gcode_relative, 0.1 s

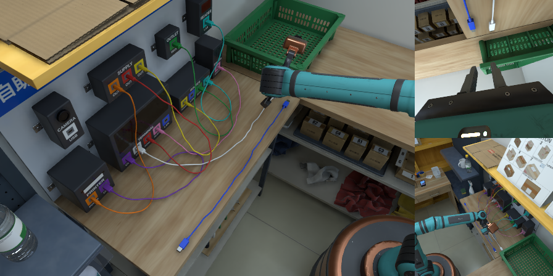R 660 -299 143, -5 -80 -60, 100 -8 3, 30. Camera 551 615 906, 26 -57 -78, -91 -42 0

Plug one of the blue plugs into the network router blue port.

G91 G1 X-0.6 Y-1.2 Z-13.5 A0.1 B0.2 C-0.2 S30.4
